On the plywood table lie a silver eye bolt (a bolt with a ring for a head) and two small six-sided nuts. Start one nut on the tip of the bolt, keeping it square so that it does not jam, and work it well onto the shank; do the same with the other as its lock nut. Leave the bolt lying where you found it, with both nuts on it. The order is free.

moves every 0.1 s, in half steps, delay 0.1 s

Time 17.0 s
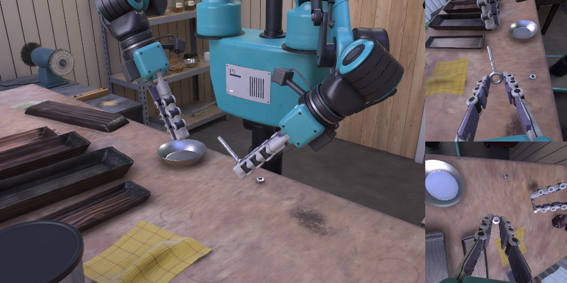C524 R482577440540589479540462417015e483481549 L513586419437571533547500588030e561484484

R561438444485516447500
R549468457490510463500
R540496471493506478500
R529510484
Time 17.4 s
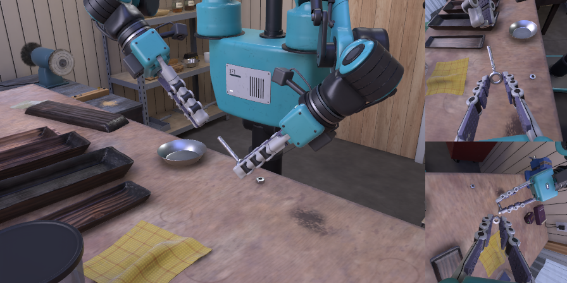C524 R491568431560573468521447418015e481484548 L513586419437571533547500588030e561484484

R518510493
R508504500
hold
hold
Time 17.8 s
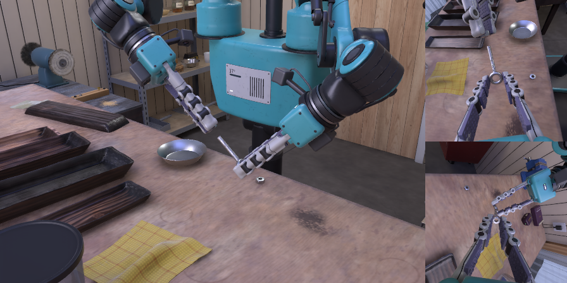C524 R494570429562571467519446418015e481487546 L513586419437571533547500588030e561484484

hold
R504502502
R506506500498502498500
R510510499
R510510497
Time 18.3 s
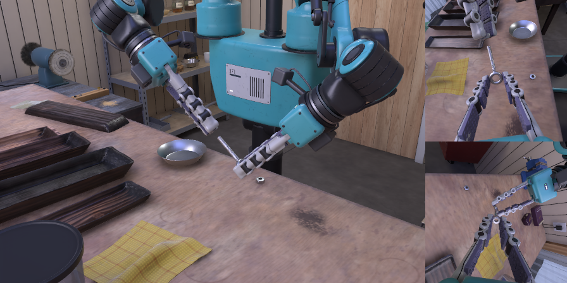C524 R494571429562571466518445418015e482487546 L513586419437571533547500588030e561484484

R510508499
R508504500
R504502502
R502500502
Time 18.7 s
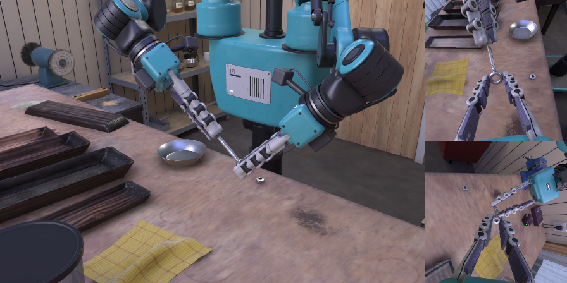C524 R496573428562571466518445418015e482488545 L513586419437571533547500588030e561484484

hold
R500498502502502500500
R502498502510512495500
R502498502521524489500
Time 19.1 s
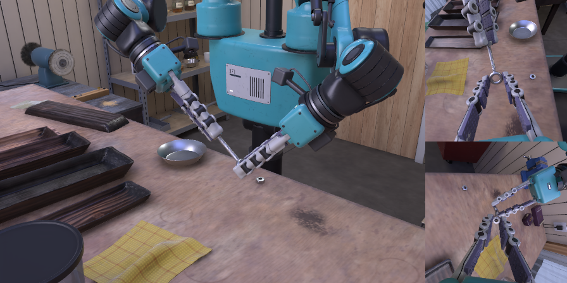C524 R496573428562571466517445418015e482488545 L513586419437571533547500588030e561484484

R502498502533538482500
R500498502543548477500
R500498502548556473500
R502498502550556473500
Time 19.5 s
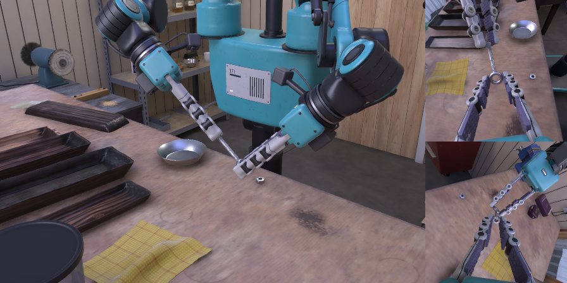C524 R496574428562571466494461408015e482489545 L513586419437571533547500588030e561484484

R502496504537542480500
R502496504521524489500
R500496504
hold
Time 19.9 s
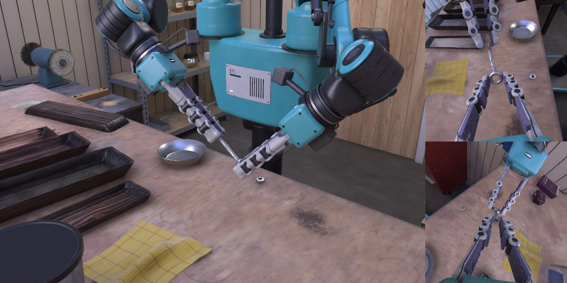C524 R497574428562571466471481406015e482489545 L513586419437571533547500588030e561484484

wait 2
R502498502502504498500
R504502502506508496500
R510508497515518491500
R516512495525528486500
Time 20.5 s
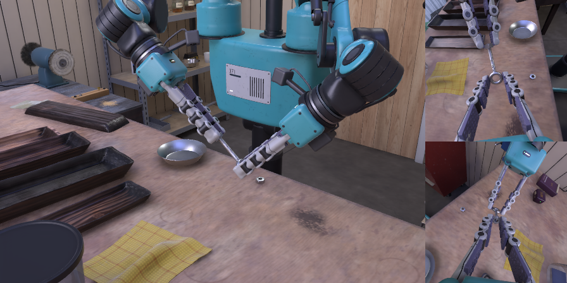C524 R497574428562571466468483407015e482489545 L513586419437571533547500588030e561484484

R520516493531536482500
R522520493535540480500
R521520491535542480500
R521522491537542480500
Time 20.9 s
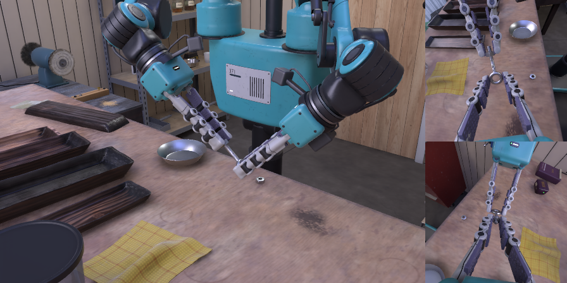C524 R500577426562571466452501412015e483492543 L513586419437571533547500588030e561484484

R521520491535542482500
R520520493533540482500
R516514495527532486500
R512508497519522489529
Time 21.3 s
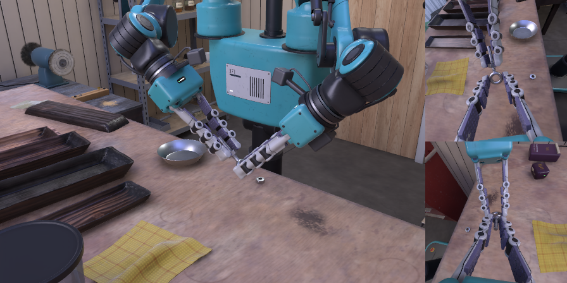C524 R503581424562571466434523428015e485495541 L513586419437571533547500588030e561484484

R506502500
hold
hold
hold
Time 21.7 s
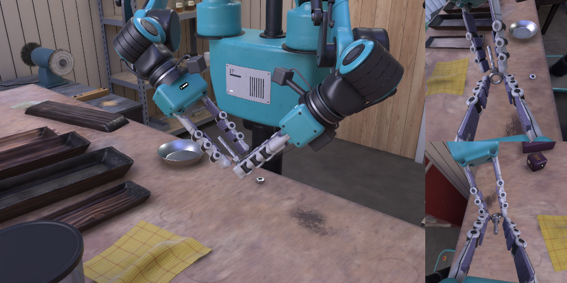C524 R504583424562571466429532437044e485497541 L513586419437571533547500588030e561484484

hold
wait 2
R491486509
R479472515
R456448527
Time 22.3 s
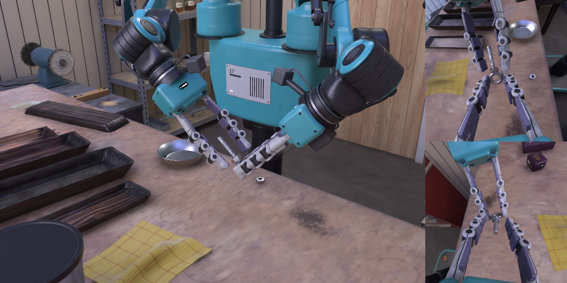C524 R504582424562571466429532437044e485496541 L513586419437571533547500588030e561484484

R440430538500498502500
R441440548497490512500
R457466551494480526500
R487502555489462543500 L500496502
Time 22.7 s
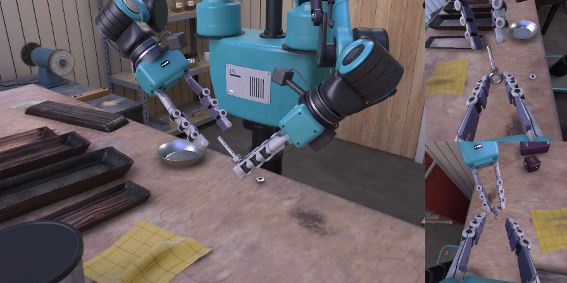C524 R495573430561572467430529435044e482489545 L513586419437571533547500588030e561484484

R511528555488448559500
R533542554488436567500
R547548551492428569500
R561550544496424566500
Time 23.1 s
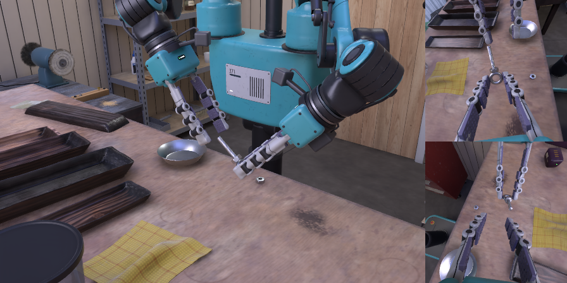C524 R497578438544587476446505416044e487481548 L513586419437571533547500588030e561485484

R572554538502420564500
R584558531508420562500
R592564524512422557500
R585562517513434547500
